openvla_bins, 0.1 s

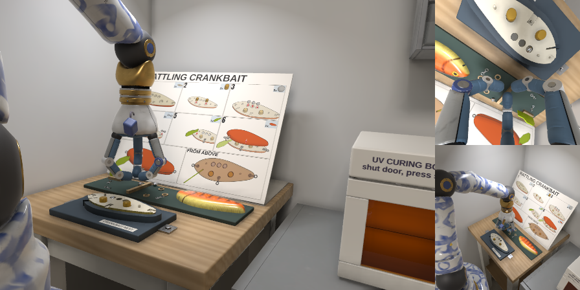R -163 68 640, -4 99 16, -93 -9 35, 14, tips 0 -15 132, 13 8 132, -13 7 133. Camera 229, 4 -98 -18

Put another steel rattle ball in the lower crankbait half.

133 127 142 129 110 125 26 128 128 128 128 128 128 128 128 128
